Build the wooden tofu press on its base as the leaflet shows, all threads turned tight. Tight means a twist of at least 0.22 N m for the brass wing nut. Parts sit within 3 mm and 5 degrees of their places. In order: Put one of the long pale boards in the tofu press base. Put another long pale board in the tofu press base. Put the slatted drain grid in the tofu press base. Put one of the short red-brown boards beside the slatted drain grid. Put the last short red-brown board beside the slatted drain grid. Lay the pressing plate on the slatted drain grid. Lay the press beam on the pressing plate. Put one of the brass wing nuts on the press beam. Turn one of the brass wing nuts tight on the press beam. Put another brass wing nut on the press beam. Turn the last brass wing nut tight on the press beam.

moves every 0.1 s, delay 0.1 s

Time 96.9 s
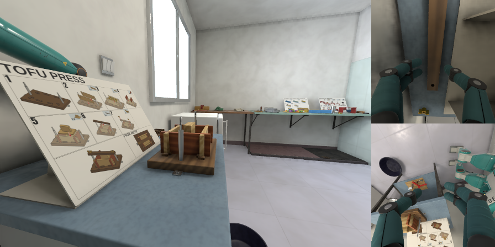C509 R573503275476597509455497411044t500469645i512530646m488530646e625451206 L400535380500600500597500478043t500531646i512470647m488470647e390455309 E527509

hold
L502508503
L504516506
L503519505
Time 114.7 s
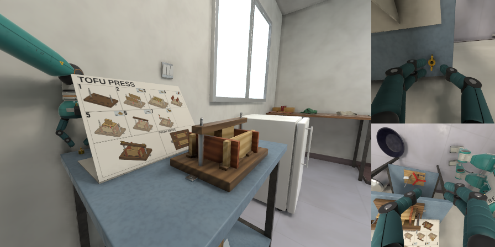C509 R573503275476597509455497411044t500469645i512530646m488530646e625451206 L399537377500600500423500437026t500522646i512479647m488479647e390451308 E527509

L501513501
L500511500
L500510500
L500506500
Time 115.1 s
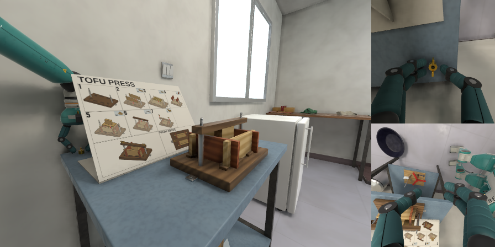C509 R573503275476597509455497411044t500469645i512530646m488530646e625451206 L400542378500600500421500438026t500522646i512479647m488479647e392453310 E527509

hold
Lt500491500i500505500m500509500
Lt500489500m500510500
Lt500494500i500505500m500505500
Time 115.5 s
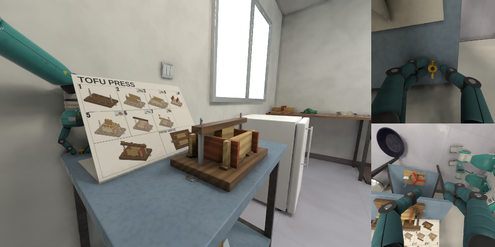C509 R573503275476597509455497411044t500469645i512530646m488530646e625451206 L399543378500600500421500438020t500519646i512481647m488483647e392454310 E527509

Lt500494500i500505500m500504500
Lt500499500i500505500m500501500
Lt500493497i500505498m500506498
Lt500480490i500513494m500516493
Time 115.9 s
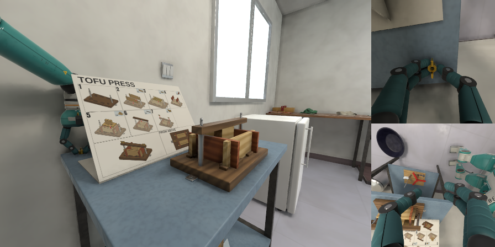C509 R573503275476597509455497411044t500469645i512530646m488530646e625451206 L399543378500600500421500438010t500515646i512487647m488487647e392453311 E527509

Lt500471483i500520489m500523488
Lt500474485i500519491m500522489
Lt500474486i500519491
Lt500473484i500520490m500523488
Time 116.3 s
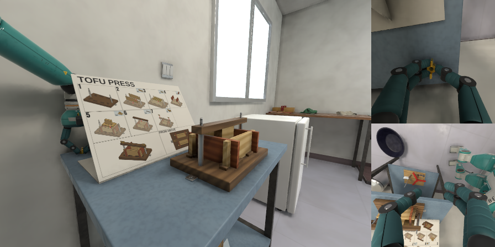C509 R573503275476597509455497411044t500469645i512530646m488530646e625451206 L400544378500600500421500438005t500511644i512489645m488489646e392454310 E527509

Li500521490m500524488
hold
L499493500
L499479500
L501466500
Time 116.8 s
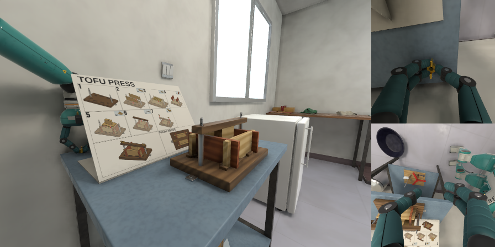C509 R573503275476597509455497411044t500469645i512530646m488530646e625451206 L399540378500600500421500438005t500511644i512489645m488489646e391452309 E527509

L501461499
L502461499500501500500
L503461499
L504461499500501500500
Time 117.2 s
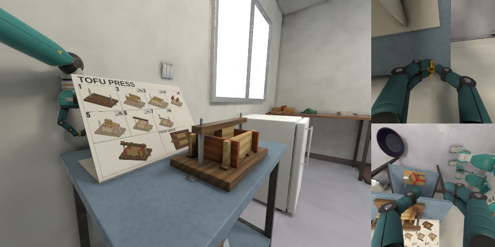C509 R573503275476597509455497411044t500469645i512530646m488530646e625451206 L400525377500600500421500439005t500511644i512489645m488489646e389449306 E527509

L505462498
L507462497499502500500
L508462497499503500500
L510462497500503500500
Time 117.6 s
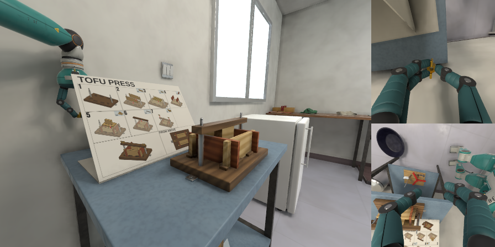C509 R573503275476597509455497411044t500469645i512530646m488530646e625451206 L403508377500600500419500441005t500511644i512489645m488489646e387446304 E527509

L512462497500503500500
L516459495500504500500
L521454494500506500500
L527452492500508500500
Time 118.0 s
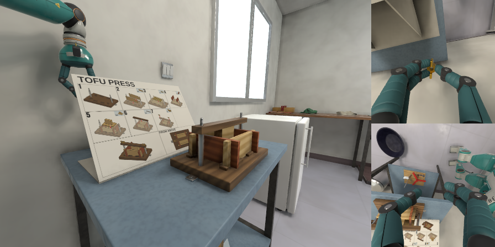C509 R573503275476597509455497411044t500469645i512530646m488530646e625451206 L409491375500600500416501445005t500511644i512489645m488489646e388443303 E527509

L532453490499509500500
L536457489499510500500
L540461488500511500500e518482505
L542464487500512500500e520481505
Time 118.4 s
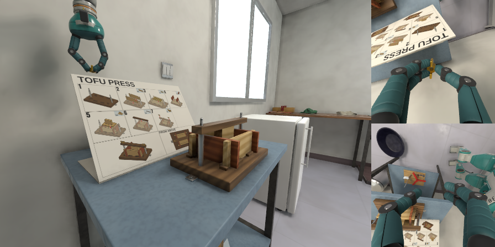C509 R573503275476597509455497411044t500469645i512530646m488530646e625451206 L423471371501600500409501458005t500511644i512489645m488489646e394437305 E527509

L545467486500512500500e522482506
L547470486500513500500e524483506
L548473486500514500500
L549477486500514500500
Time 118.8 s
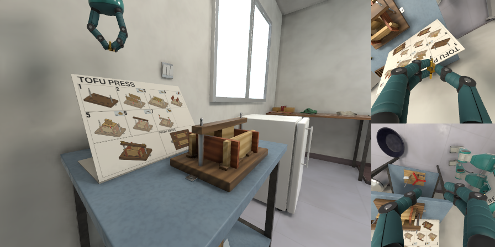C509 R573503275476597509455497411044t500469645i512530646m488530646e625451206 L443457365500600501403500476005t500511644i512489645m488489646e403430307 E527509

L551480485500514500500
L553484484500514500500
L553488484499514500500
L554493484499515500500
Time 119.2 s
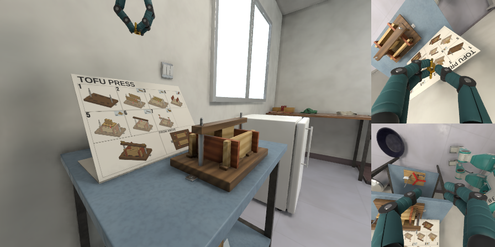C509 R573503275476597509455497411044t500469645i512530646m488530646e625451206 L465449358500600500400500497005t500511644i512489645m488489646e416423310 E527509

L555498484500515500500e533490501
L553506484500515500500
L551516485500514499500t500474485
L544528488500512499500
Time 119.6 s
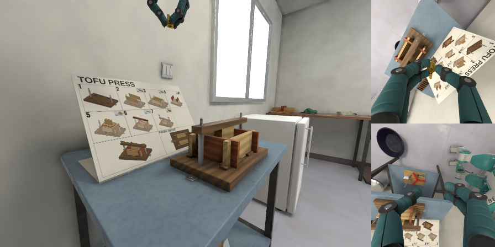C509 R573503275476597509455497411044t500469645i512530646m488530646e625451206 L488449352499600500402499519005t500511644i512489645m488489646e431420312 E527509

L535535490500510500500
L526536492500507500500
L517533495500505499500
L511531497500504499500
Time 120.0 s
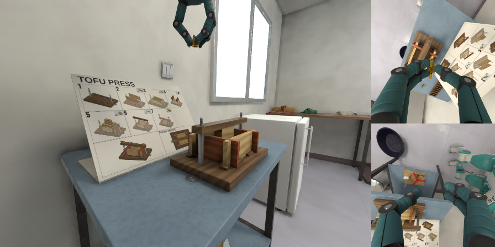C509 R573503275476597509455497411044t500469645i512530646m488530646e625451206 L503464347499600500405499532005t500511644i512489645m488489646e438423315 E527509

L508530498
L507531498500502500500
L506531499
L505531499
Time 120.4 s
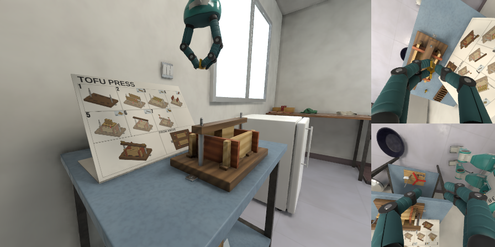C509 R573502275476597509455497411044t500469645i512530646m488530646e625451206 L506478346500600500407500536005t500511644i512489645m488489646e438428318 E527509

L504532499500501499500
L502532500e497508504
L501531500
L501531500
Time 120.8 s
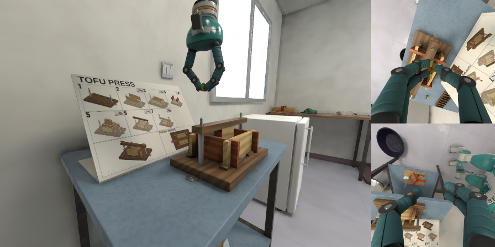C509 R573503275476597509455497411044t500469645i512530646m488530646e625451206 L508491346500600500407500537005t500511644i512489645m488489646e437432320 E527509

L501531500
L500524500m500525487
L500511500
hold
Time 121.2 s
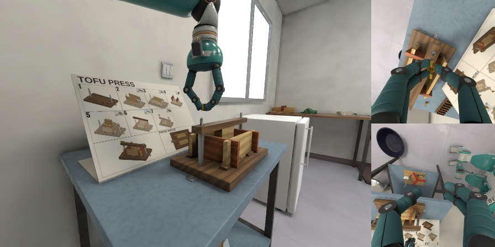C509 R573503275476597509455497411044t500469645i512530646m488530646e625451206 L508503346500600500407500537005t500511644i512489645m488489646e437437322 E527509

hold
hold
L497502495
L494504490501500501500
L493504489
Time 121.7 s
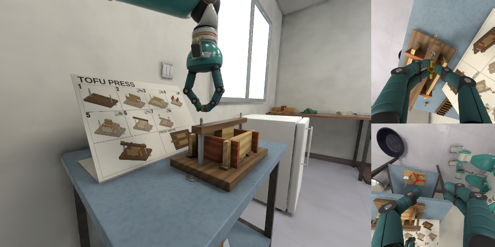C509 R573503275476597509455497411044t500469645i512530646m488530646e625451206 L508503345501600500407500537005t500511644i512489645m488489646e436437322 E527509

L495505490501500501500
L497506494
L499507498
L500508500
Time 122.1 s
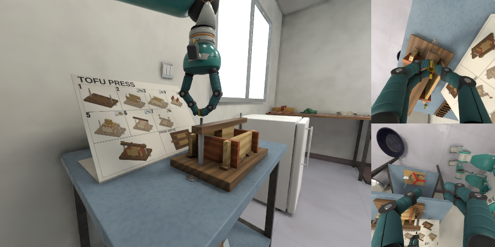C509 R573503275476597509455497411044t500469645i512530646m488530646e625451206 L505506341499600502407499537005t500511644i512489645m488489646e434437322 E527509

L500509500
L499510500
L499510500
hold
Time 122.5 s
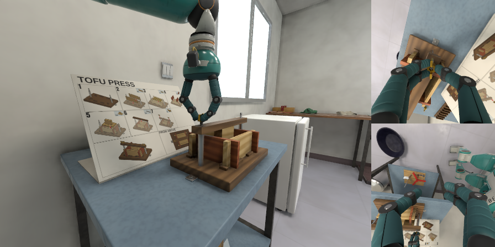C509 R573503275476597509455497411044t500469645i512530646m488530646e625451206 L505509341499600502407499537005t500511644i512489645m488489646e434438323 E527509

L499503500
L499502500
hold
Lt500480490i500516493m500519491
Lt500493497i500506498m500507497
Lt500501500i500499500m500499500
Lt500502500i500498500m500498500
Lt500503500i500497500m500497500
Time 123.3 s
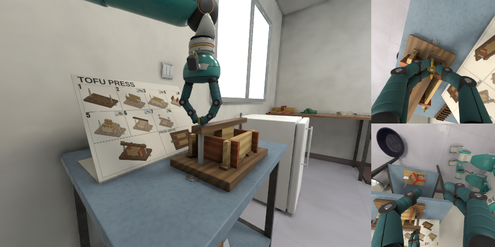C509 R573503275476597509455497411044t500469645i512530646m488530646e625451206 L505510341500600502407499537009t500513645i512488645m488487646e434439323 E527509

Lt500504500i500496500m500496500
Lt500512500i500487500m500487500
Lt500511501i500485501m500486500
Li500489501m500489500
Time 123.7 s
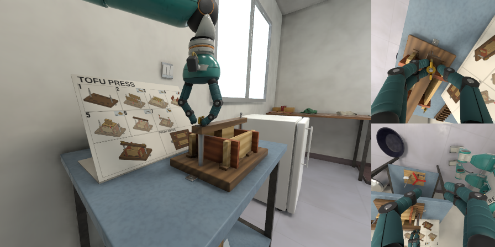C509 R573503275476597509455497411044t500469645i512530646m488530646e625451206 L505511341499600502407499537019t500519645i512483645m488482646e434439323 E527509

Li500496501m500497501
L501499500t500502500
L504498500500501500500i500501500
L507496500499501500500m500501500
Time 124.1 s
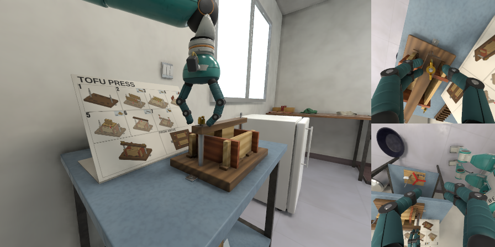C509 R573503275476597509455497411044t500469645i512530646m488530646e625451206 L505511341499600502407499537037t500527645i512473647m488472647e434439323 E527509

L508495500499501499500
L508495500499501499500
L505497499
hold
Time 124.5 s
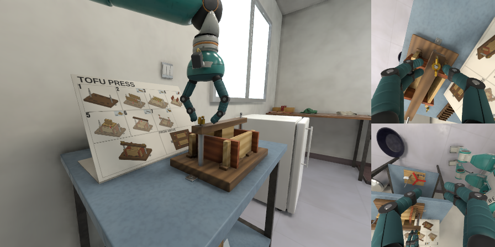C509 R573503275476597509455497411044t500469645i512530646m488530646e625451206 L508509341500600500408500539037t500527645i512473646m488473647e437439323 E527509

hold
hold
L508500506500499500500
L516500510
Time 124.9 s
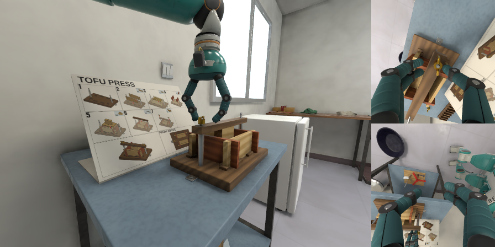C509 R573503275476597509455497411044t500469645i512530646m488530646e625451206 L509509341500600500408500538037t500527645i512473646m488473647e437439323 E527509

L520500505500499500500
L520500496500499500500
L517500488500498500500
L511500482t500497500
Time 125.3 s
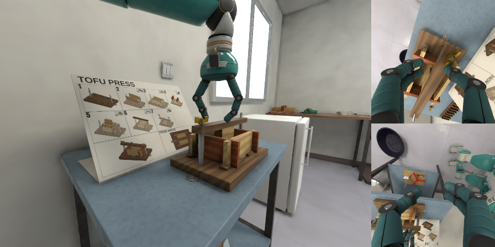C509 R573503275476597509455497411044t500469645i512530646m488530646e625451206 L518509341500600500407500536039t500530646i512473646m488473647e446439323 E527509

L501500479500499500500
L492500481500499500500t500497500e489492497
L484500488500498500500t500498499
L480500494
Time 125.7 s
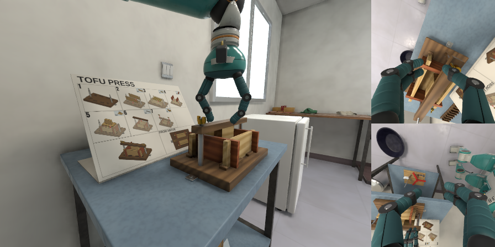C509 R573502275476597509455496411044t500469645i512530646m488530646e625451206 L517508335500600500406500535036t500526646i512473646m488473647e445437323 E527509

L479500504500498500500
L482501513t500502501
L490501519499498500500t500504501
L498501522t500505502
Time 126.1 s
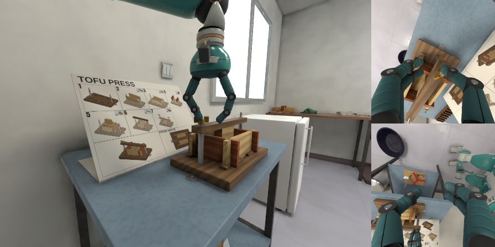C509 R573502275476597509455497411044t500469645i512530646m488530646e625451206 L509508337500600500406500533033t500523644i512473646m488473647e437437323 E527509

L508501522500499500500t500506502
L516502517501499500500
L522501507501498500500t500501500
L522500497
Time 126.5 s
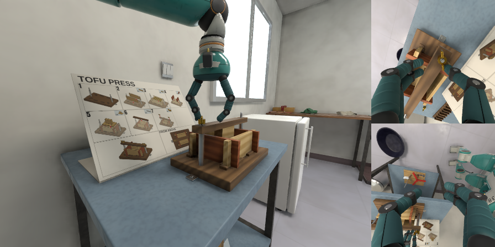C509 R573502275476597509455497411044t500469645i512530646m488530646e625451206 L513509344499600500405500530041t500531647i512473646m488473647e441439323 E527509

L517499488500499500500t500497499
L511499482t500496499
L502500480500499499500t500495499
L493501481500498499500t500495499
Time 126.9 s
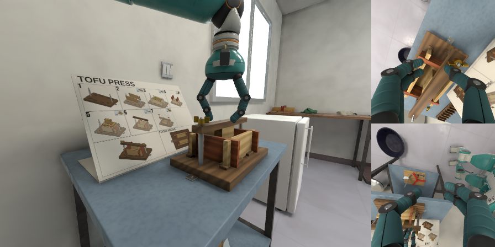C509 R573502275476597509455497411044t500469645i512530646m488530646e625451206 L519509339500600500404500529040t500530646i512473646m488473647e447438323 E527509

L484500487500498500500
L480500494
L479501504500498500500e482498499
L482501512e487498499
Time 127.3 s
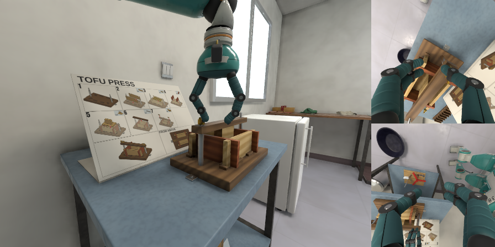C509 R573502275476597509455497411044t500469645i512530646m488530646e625451206 L513509334500600500404500527033t500524645i512473646m488473647e441437323 E527509

L489501519499498500500t500504501
L497501523t500505501
L507502522500499500500t500506501
L517501517501499500500t500504501
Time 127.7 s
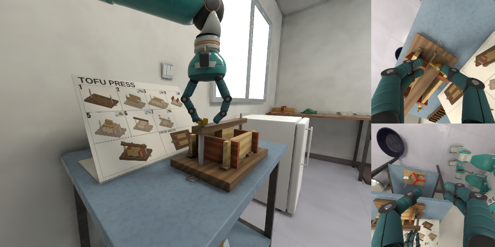C509 R573503275476597509455497411044t500469645i512530646m488530646e625451206 L509509342500600499403500524037t500527645i512473646m488473647e438438323 E527509

L522500507501499500500
L522500497500499500500t500499500
L517500488500498500500t500497499
L511500483t500496499
